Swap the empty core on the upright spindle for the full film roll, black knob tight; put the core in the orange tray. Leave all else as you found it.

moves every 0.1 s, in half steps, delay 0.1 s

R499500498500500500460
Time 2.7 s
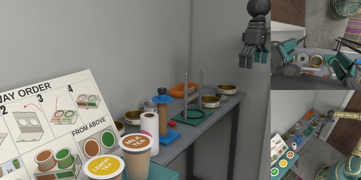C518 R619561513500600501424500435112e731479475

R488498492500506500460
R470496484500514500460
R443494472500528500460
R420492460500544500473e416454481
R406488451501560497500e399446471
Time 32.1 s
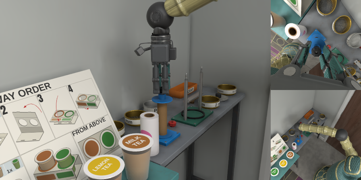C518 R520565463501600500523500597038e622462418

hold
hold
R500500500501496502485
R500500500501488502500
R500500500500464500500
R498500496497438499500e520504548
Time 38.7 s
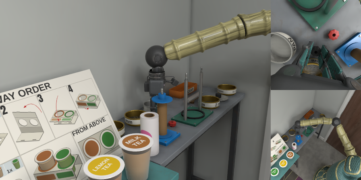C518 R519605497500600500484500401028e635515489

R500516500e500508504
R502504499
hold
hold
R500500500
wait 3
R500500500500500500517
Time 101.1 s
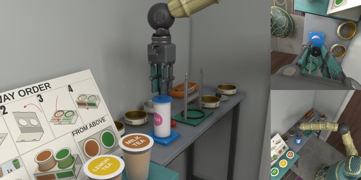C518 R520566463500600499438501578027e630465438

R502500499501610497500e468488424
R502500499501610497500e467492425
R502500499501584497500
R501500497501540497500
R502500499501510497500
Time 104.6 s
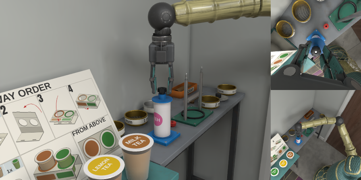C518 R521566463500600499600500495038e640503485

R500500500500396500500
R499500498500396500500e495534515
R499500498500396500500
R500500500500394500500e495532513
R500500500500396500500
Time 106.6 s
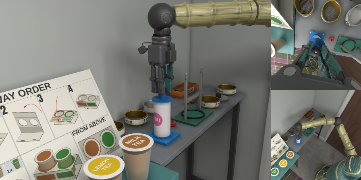C518 R521566463500600499578501563028e639512489

R499500498500604500500
R499500498499604498500e503466481
R499500498499604498500e500466480
R499500498501604497500e502466478
R499500498501606497500
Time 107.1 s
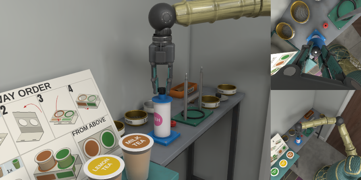C518 R521566463499600499595501470028e640503485

R499500498501606497500e500462474
R499500498500608500500
R499500498500608500500e498458468
R499500498502608499500
R499500498501610497500e495458461
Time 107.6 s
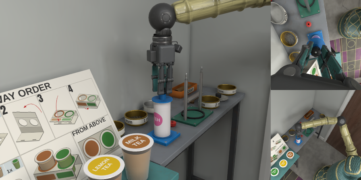C518 R521566463499600500524500403027e640492477

R499500498501610497500
R499500498502610499500e492460456
R499500498502610499500
R500500500502610499500
R500500500501610497500e486458445
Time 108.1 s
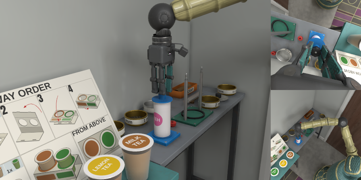C518 R521566463499600500428500431027e638480466

R499500498501610497500
R499500498501610497500e482464440
R499500498501608497500
R499500498501608497500e479470433
R499500498501610497500
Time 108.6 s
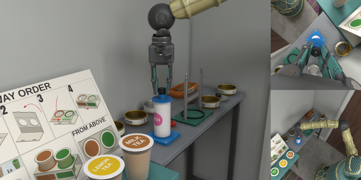C518 R521566463500600500404500527027e634470450

R500500500501610497500e474474428
R501500497501610497500
R502500499501610497500e469482426
R501500497501608497500
R499500498501608497500e467492425
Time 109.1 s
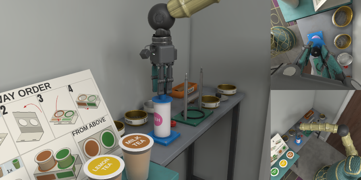C518 R521566463500600499475501597027e627463431

R499500498501584497500
R500498500501540497500
hold
hold
R502498499500496500511
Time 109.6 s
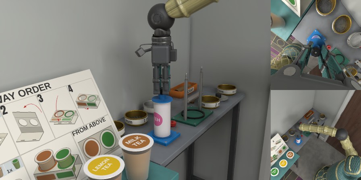C518 R521566463500600499524501597027e622462419

R502498499500490500500
R499498498502472499500
R499500498502450499500e513504536
R500502500500424500500
R501502502498402501500
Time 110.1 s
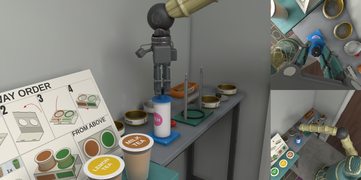C518 R520566463501600500495500600038e624462423

R500500500498394501500e528516573
R499500498500394500500
R500500500500394500500e526522572
R500500500500394500500
R500500500498394501500e523530571
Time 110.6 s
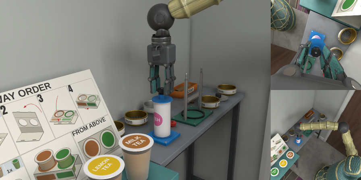C518 R521566463500600501413500550038e631466442

R499500498498392501500
R500500500500392500500e518536564
R500500500500394500500
R500500500500394500500e513540557
R499500498500394500500
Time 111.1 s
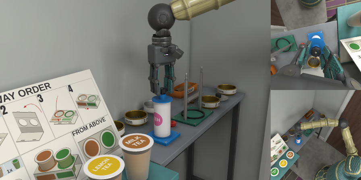C518 R521566463500600501412500452038e637475459

R500500500498394501500e510542550
R499500498498394501500
R500500500500394500500e506544545
R499500498500392500500
R500500500500392500500e504544540
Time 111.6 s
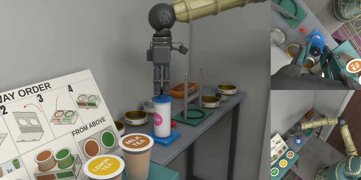C518 R521566463499600501494501400038e639486472

R500500500500394500500
R500500500500394500500e500542532
R499500498500392500500
R499502498500392500500e499542529
R500500500500394500500
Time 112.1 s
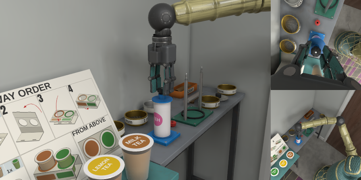C518 R521566463499600500582501443038e640498482

R500500500498394501500e497540523
R499500498500392500500
R499502498500394500500e494538518
R499500498500394500500
R500500500500394500500e494534516
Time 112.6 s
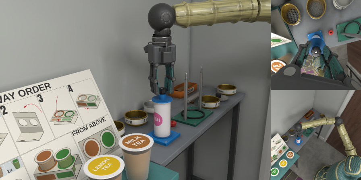C518 R521566463500600499592501540038e639508488

R500498500500394500500
R500500500500394500500e495532513
R500500500500402500500
R500502500499438498500
R499500498500476500500
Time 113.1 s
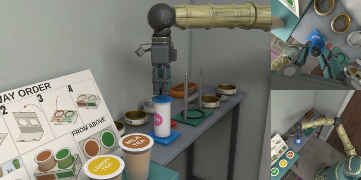C518 R521566463501600499522500598038e638516491

hold
hold
R500500500500506500479e498504501
R499500498500512500500e498504501
R499498498500528500500
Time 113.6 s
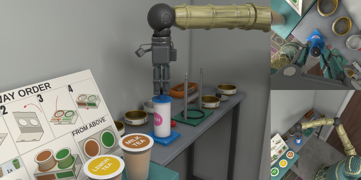C518 R521566463500600500519500598031e638517491

R500498500500550500500
R500498500500574500500e503480492
R500498500500594500500
R499498498500602500500e504472488
R499498498500604500500
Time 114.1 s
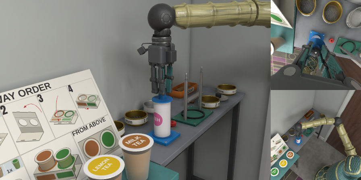C518 R521566463500600499574501567027e639513490

R499498498500604500500e503468486
R499498498501604497500
R499498498499604498500e501466482
R499498498499604498500
R499498498501604497500e499466477
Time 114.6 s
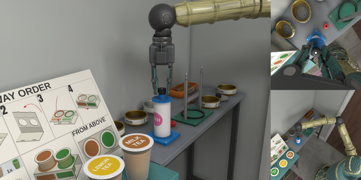C518 R521566463499600499597501474027e640504486

R499498498501604497500
R499498498499604498500e499462472
R499498498499604498500
R499498498499604498500e496462469
R499500498499604498500
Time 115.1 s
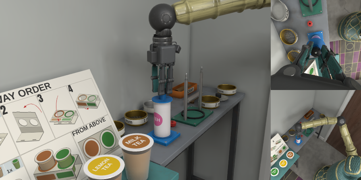C518 R521566463499600500532501405027e640493478

R499500498499604498500e494462464
R499500498499604498500e493464462
R499500498501604497500e491462458
R500500500501604497500
R500500500501604497500e488462451
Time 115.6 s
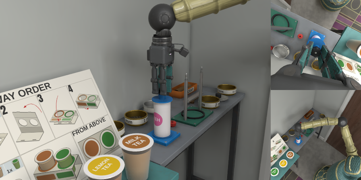C518 R521566463499600501438500421027e639483468

R500500500501604497500
R500500500501604497500e484464446
R500500500501604497500
R500500500501604497500e479466439
R500500500501604497500
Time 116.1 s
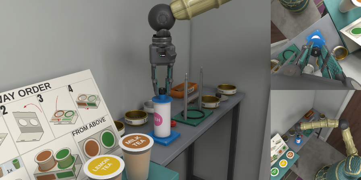C518 R521566463499600500400499509027e635472454

R500500500501604497500e477474436
R500500500501600497500
R500500500500578496500
R500500500501558497500e482490462
R502498499501548497500
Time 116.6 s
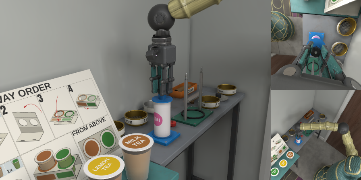C518 R521566463500600500441500581027e630465438

R502498499499546498500
R502498499499546498500
R502498499499542498500
R502498499501528497500
hold
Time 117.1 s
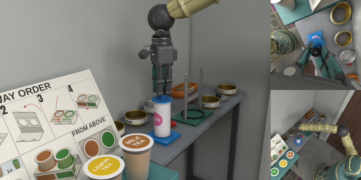C518 R521566463500600500477500597027e627463430

hold
R502498499500502500533
Re502502506
hold
hold
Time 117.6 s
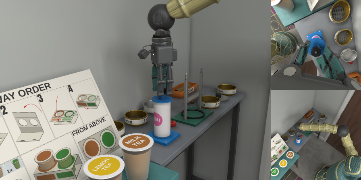C518 R521566463500600500480500598057e627463429

R497498499
R499480498
R502458499
R510436492500492500500
R522426480500480500500e542472496
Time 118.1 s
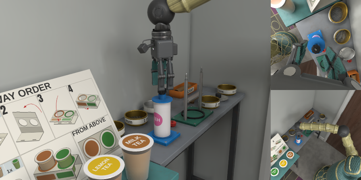C518 R521560463500600500479500598060e628462428

R547438461500472500500e562460493
R570458445500468500500e577454487
R580476436500466500500e581456486
R576488438499470498500e576464490
R558498452499480498500
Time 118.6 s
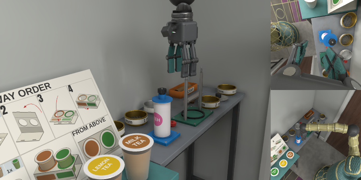C518 R537548450500600501453500588060e646451425

R537500469499488498500
R516500482
R504500494
R500502500
hold
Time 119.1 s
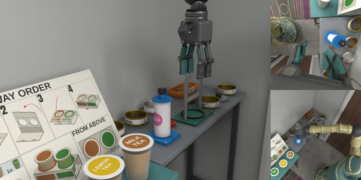C518 R544547444501600500447500585060e654447423

hold
hold
hold
hold
hold
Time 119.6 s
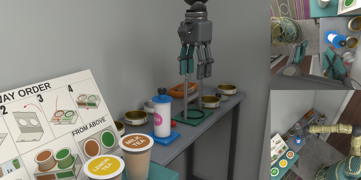C518 R544548444501600500447500585060e654447423

hold
hold
hold
hold
hold
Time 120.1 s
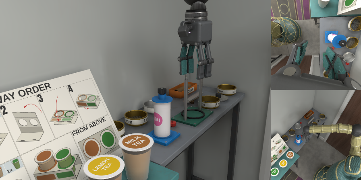C518 R544548444501600500447500585060e654447423

done
